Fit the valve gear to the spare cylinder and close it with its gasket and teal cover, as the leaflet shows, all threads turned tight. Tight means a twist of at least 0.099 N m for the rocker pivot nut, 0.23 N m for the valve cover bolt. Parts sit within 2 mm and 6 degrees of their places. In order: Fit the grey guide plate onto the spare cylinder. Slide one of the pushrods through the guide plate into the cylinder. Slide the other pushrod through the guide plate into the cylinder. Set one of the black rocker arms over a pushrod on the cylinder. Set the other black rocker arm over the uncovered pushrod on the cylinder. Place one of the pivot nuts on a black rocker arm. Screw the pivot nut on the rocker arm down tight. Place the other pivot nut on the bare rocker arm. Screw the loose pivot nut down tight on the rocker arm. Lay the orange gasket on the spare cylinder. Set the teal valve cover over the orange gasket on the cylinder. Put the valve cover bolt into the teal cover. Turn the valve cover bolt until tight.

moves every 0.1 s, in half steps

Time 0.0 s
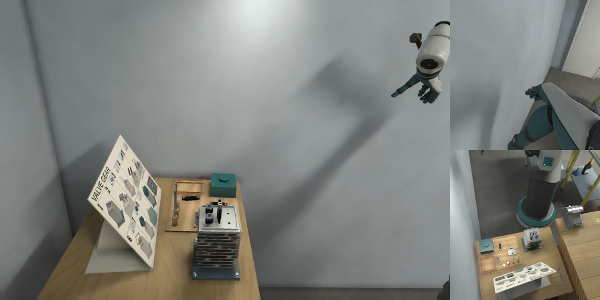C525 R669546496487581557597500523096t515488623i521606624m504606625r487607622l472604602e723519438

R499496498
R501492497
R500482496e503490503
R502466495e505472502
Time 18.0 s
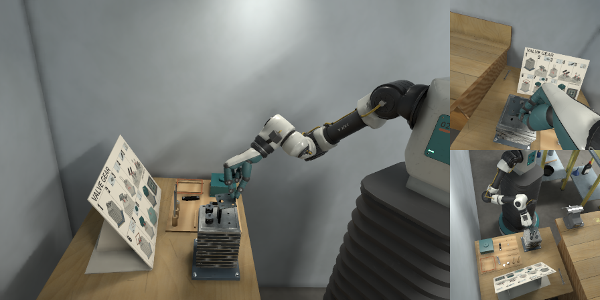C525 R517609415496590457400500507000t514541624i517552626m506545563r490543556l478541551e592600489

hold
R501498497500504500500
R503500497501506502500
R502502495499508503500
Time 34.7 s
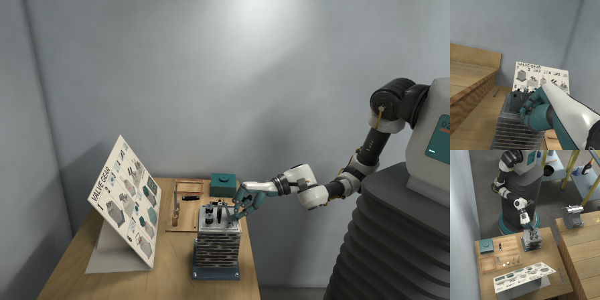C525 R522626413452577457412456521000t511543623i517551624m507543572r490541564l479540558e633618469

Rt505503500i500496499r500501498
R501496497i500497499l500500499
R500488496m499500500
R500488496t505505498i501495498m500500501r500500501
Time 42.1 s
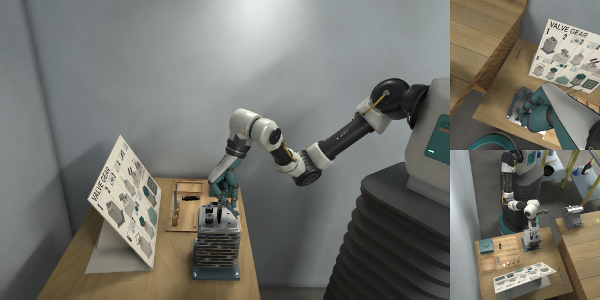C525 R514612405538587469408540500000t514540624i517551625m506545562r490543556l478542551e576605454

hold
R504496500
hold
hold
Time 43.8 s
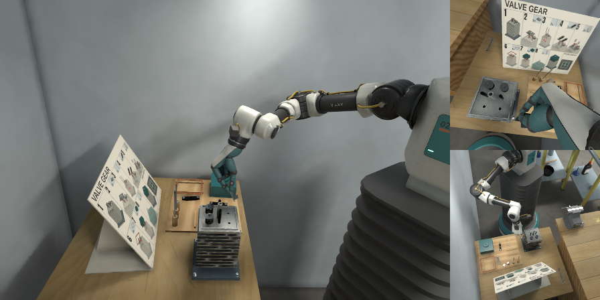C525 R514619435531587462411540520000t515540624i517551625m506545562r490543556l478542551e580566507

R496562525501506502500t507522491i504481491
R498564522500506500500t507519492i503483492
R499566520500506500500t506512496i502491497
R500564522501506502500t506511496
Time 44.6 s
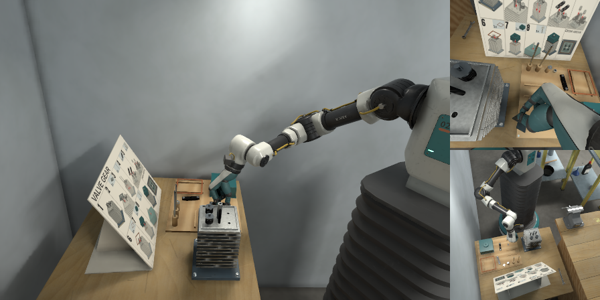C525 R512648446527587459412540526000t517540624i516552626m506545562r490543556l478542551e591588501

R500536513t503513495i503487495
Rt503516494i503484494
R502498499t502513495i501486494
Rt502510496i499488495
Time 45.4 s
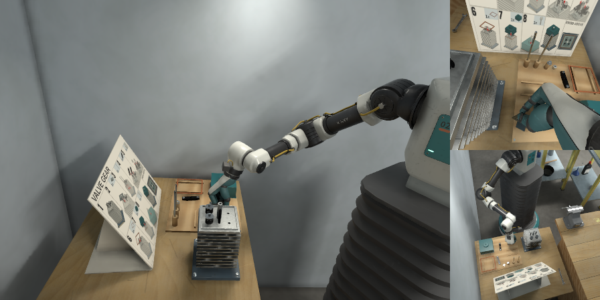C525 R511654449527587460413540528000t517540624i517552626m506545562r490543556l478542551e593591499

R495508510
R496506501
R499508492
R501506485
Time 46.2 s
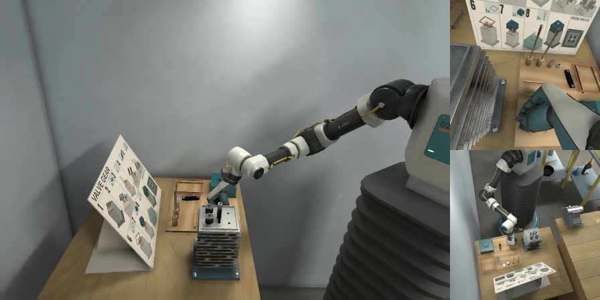C525 R511658446527587459413540528000t516540623i516552626m506545562r490543556l478542551e594597494

R504508488501500497500t502510497i502488496
R498506494501502491500
R492506496500502487500
R489506500501500487500i502489496
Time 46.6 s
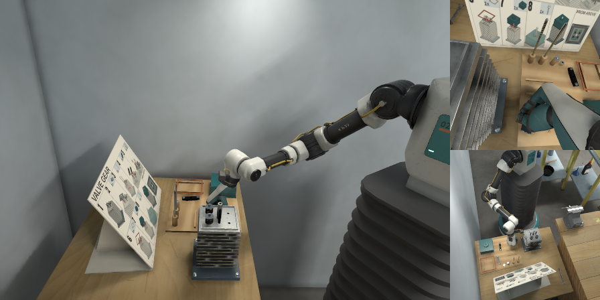C525 R511660445531586459415545529000t516540624i516552626m506545562r490543556l478542551e592600489

R491504499501498487500
R490504497501500485500
R490506497501500485500
R490506497501500487500
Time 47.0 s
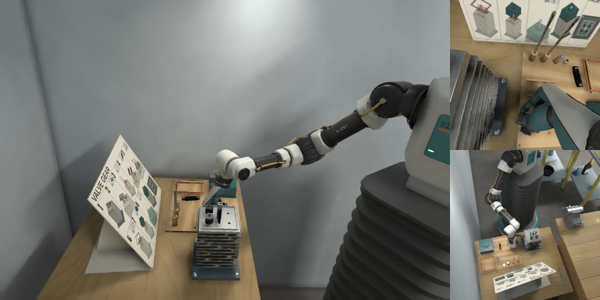C525 R509662445541582460420553528000t517540624i517552626m506545562r490543556l478542551e587602482

R493506498501500487500
R491506499501500487500
R493506498501500487500
Rt500511496
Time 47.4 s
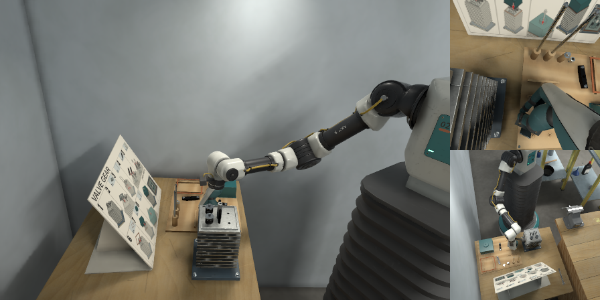C525 R507664445549578461426561529000t517540624i517552626m506545562r490543556l478542551e582602475

hold
hold
Rt500505498i501494498
R502498499500500500500t501500500i500499500
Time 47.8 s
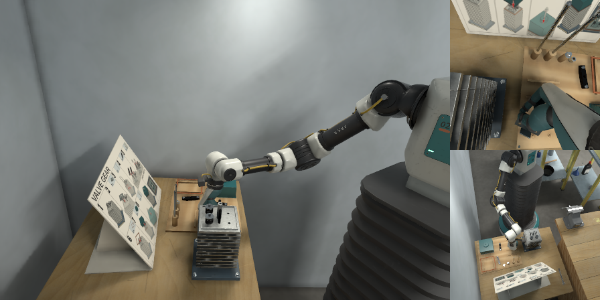C525 R507664445550577461427562529000t517540624i517553626m506545562r490543556l478542551e581602474

Rt500498500i500502500
Rt500496500i499504500
Rt500492500i499509499m500500502r500499502l500499501
Rt499492500i499509499m500499507r500496504l500500503
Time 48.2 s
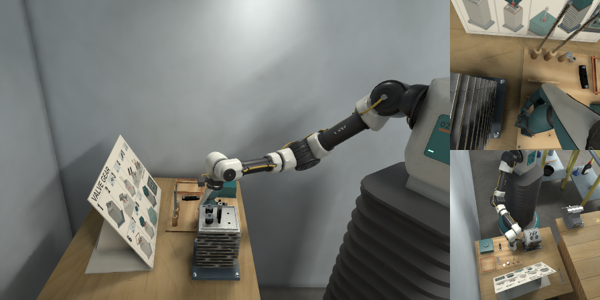C525 R507664445550577461427562529001t517535624i516557626m506545563r490543556l478542551e581603474

Rt499497500i500505499m500499505r500499505l500499504
Rt499500500m500499507r500499503l501497504
R501496497i500499500m500500505r500501504l501498505
R497496493t499501500m500500505
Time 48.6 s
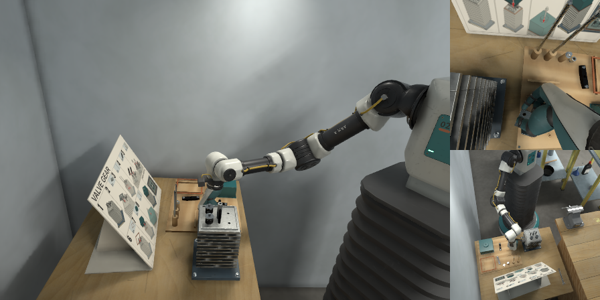C525 R507664445550577461427562529006t516532624i516563625m506543571r490541562l479539556e581603474

R496496491r500501503
R494494489i500499500r500500502l500500502
R495494491m500500501
R495496491r500499501
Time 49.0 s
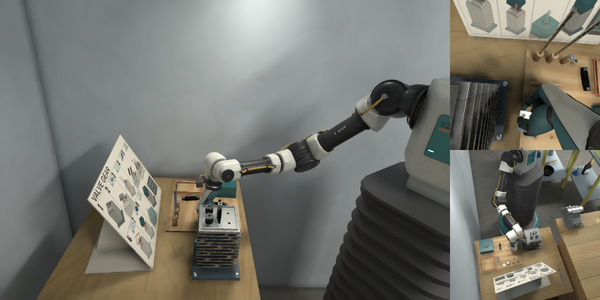C525 R506664443550577461427562529005t515532624i516562625m506543574r490541565l478539560e580603471

R496494491r500499501
R496486491
R499474496500500504500
R506464504500500513500
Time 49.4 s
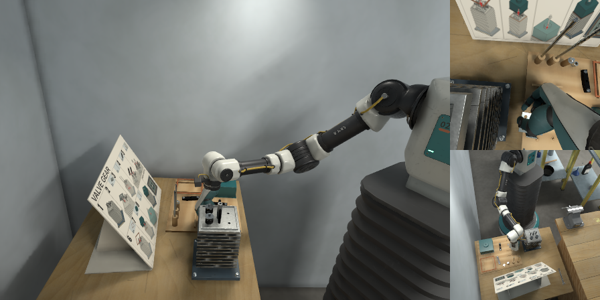C525 R504661442549578461426561529005t515532624i516562625m507543574r490540566l478539560e579603471

R512456510500500522500
R518450513499500530500
R516458509497500527500
R511478502
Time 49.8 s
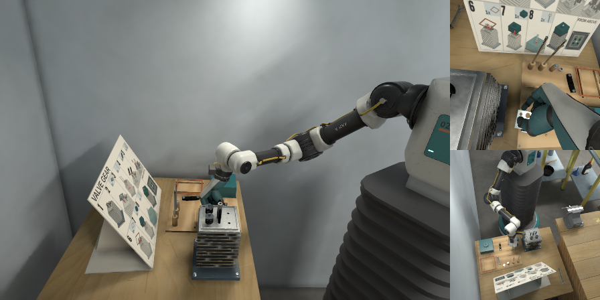C525 R506653444534585460416547528005t515532624i516562625m507543574r490540566l478539560e587599487

R504492499499500503500
hold
hold
hold
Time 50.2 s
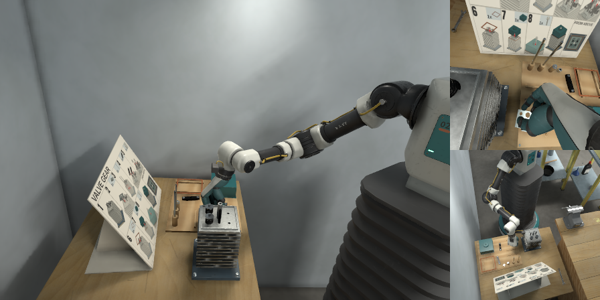C525 R507653444533585460416546528005t515532624i516562625m507543574r490540566l478539560e588598489

R516504509501500515500t500499500
R530508518500500530500
R541510523500500534500
R540510521500500534500
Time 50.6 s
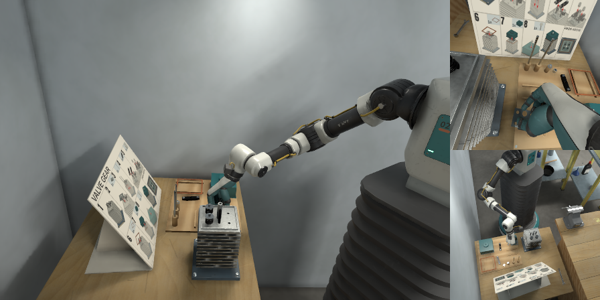C525 R511655447519590460409531528006t515532624i516562625m507543574r490540566l478539560e596593499

R537512520500502534500
R537512518500502534500
R537512518500500534500
R537514518499500530500
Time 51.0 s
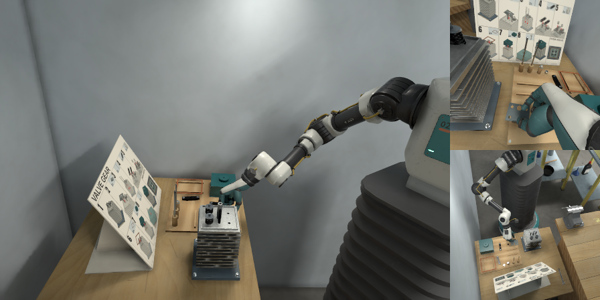C525 R518657452495592460405508529006t515531624i516562625m507543574r490540566l478539560e608589508

R523510511499500520500
hold
R499498498
hold
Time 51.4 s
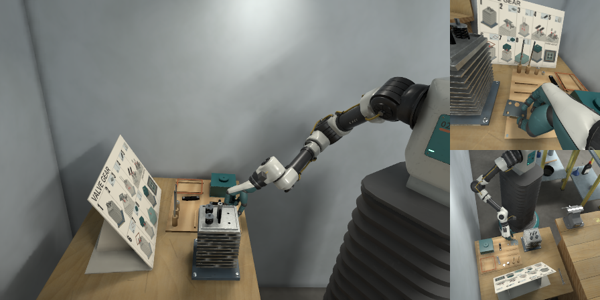C525 R521659454487591459404500529006t515531624i516562625m507543574r490540566l478539560e613589509

hold
hold
hold
R499498498
R497498497
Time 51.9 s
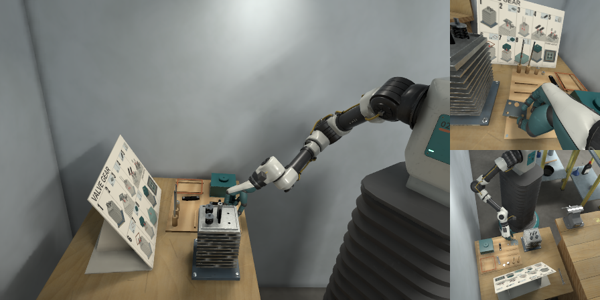C525 R520659454487591460404500529006t515531624i516562625m507543574r490540566l478539560e613589509

hold
hold
hold
R499514492
R498528484
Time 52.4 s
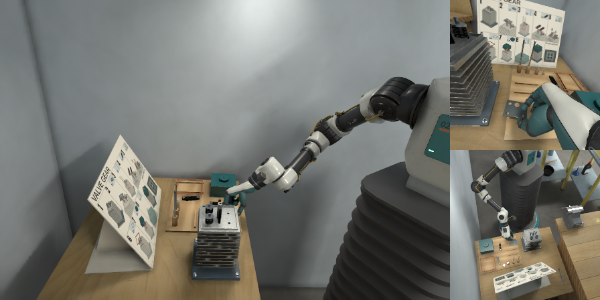C525 R520660453487591460404500529006t515531624i516562625m507543574r490540566l478539560e614591507

R497528482
R497520486
R498516490
R499512492
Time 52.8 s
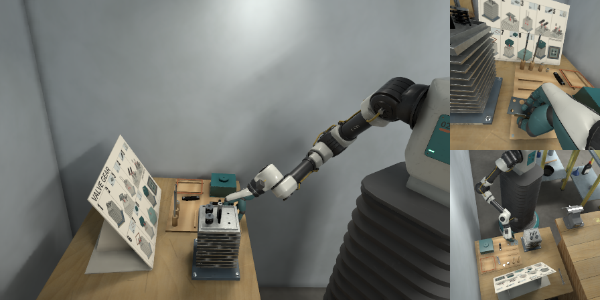C525 R520666450487591460404500529006t515531624i516562625m507543574r490540566l478539560e617599500

R500506494
hold
hold
Rt500504500i500496500
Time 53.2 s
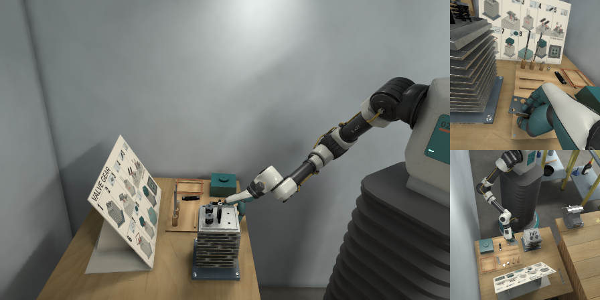C525 R519667450487591460404500529006t515532624i516562625m507543574r490540566l478539560e618601499

hold
Rt500504500i500496500
Rt500504500i500496500
Rt500504500i501496500
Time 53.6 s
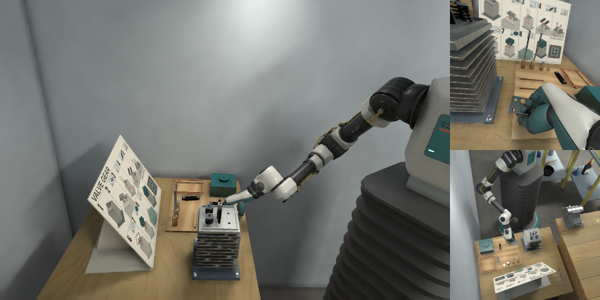C525 R520667450487591460404500529000t515537624i516556626m507543574r490540566l478539560e618601499

Rt500504500i501495500
Rt500504500i501495500
Rt500501500
Rt501507497i501492496m500500499r500500499l501500499
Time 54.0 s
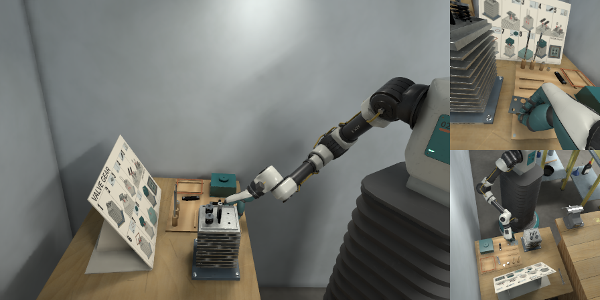C525 R519666450487591460404500529000t515539625i517553626m507543574r490540566l478539560e618600499

Rt502515494i503485493m500500497r500500497l501500497
Rt502521491i503481490
Rm500500497r500500497l501500497
Rt502519492i501481491m500500497r500500497l501500497
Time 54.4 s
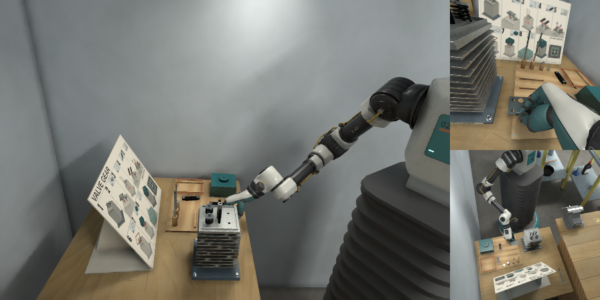C525 R520667450487591460404500529000t515541623i519552625m507543571r490540562l479539556e618601499

Rm500500497
Rt504519492m500500497r500500497l500500498
R499494498m500500497l500500498
R499480496502502499500m500500497r500501497l500500498
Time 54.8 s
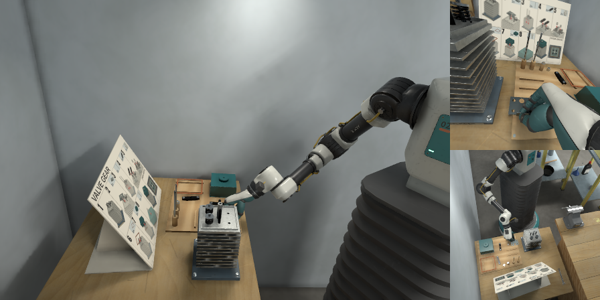C525 R519666450487591460404500529000t514541623i517552625m507544567r490540559l479539554e618600499

R497464493504504500500
R492444484511508502500m500500497l500501499
R486430475519514506500m500501498r499501499l500501499
R483416472522518507500
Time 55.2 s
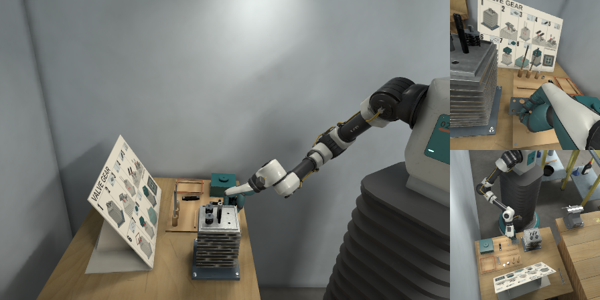C525 R517654447482594470407494536000t514541623i517552625m507544564r490541557l479540552e616600499

R484406474522518507500
R487400477520512507500m500501499r500501499l500501499
R492398479520508507500
R497398480517500506500
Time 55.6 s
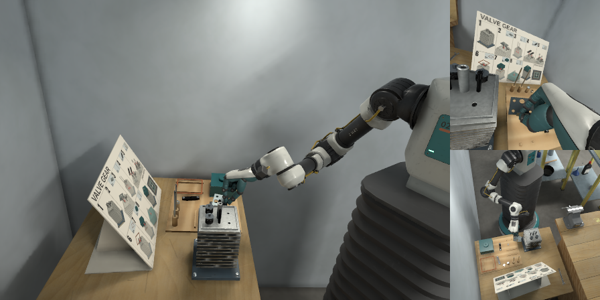C525 R515633443475596485411483542000t514541623i517552625m507545563r490542556l478541551e611605492

R500398477514490503500
R500406472513480501500
R502416465513472501500
R504432460511468500500
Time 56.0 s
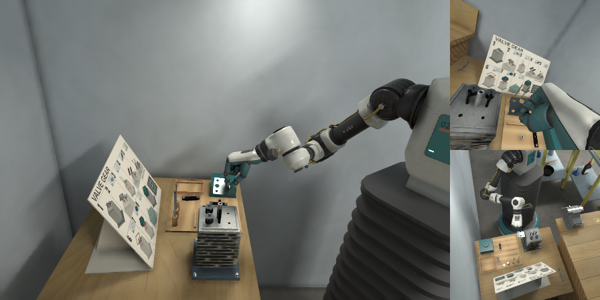C525 R515615438475596490406479526000t514541623i517552625m507545563r490542556l478541551e602602492

R505446457506466498500
R507458450500466496500
R507470446495468493500t506518492r500501500l500501500
R507482444486476490500
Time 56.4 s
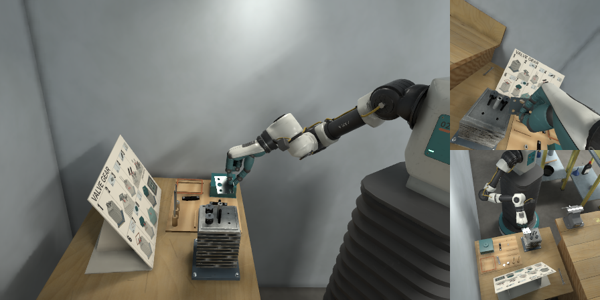C525 R517607428482597484402482503000t515541623i517552625m507545563r490543556l478542551e595596495

R505494445478486487500
R503502450474500486500
R501508457473510485500
R499512464473516485500
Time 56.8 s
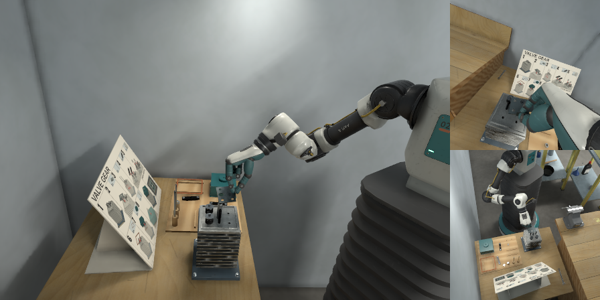C525 R517608418492594466400494506000t515541623i517552625m507545563r490543556l478542551e593601489

R497512469475518486500
R499508481484512491500
hold
R501498497500502500500
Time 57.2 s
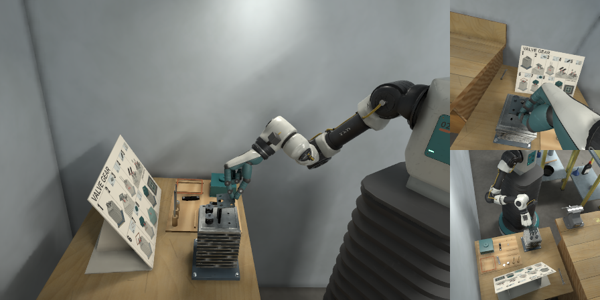C525 R517610415495591458401500514000t515541623i517552625m507545563r490543556l478542551e594605484

hold
hold
R503498497500500506500
R503500497499500509500
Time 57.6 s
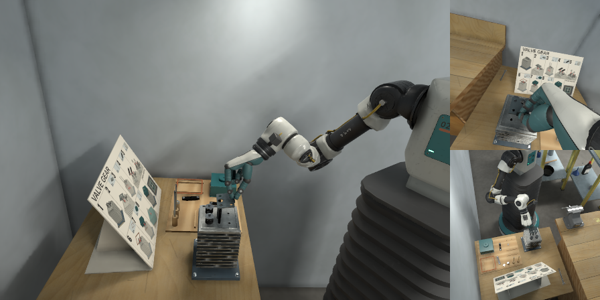C525 R517610415492590458401498514000t515541623i517552625m507545563r490543556l478542551e595606482

R506504498500502511500
R505504496500502511500
R505504496500502511500
R503502497500500511500
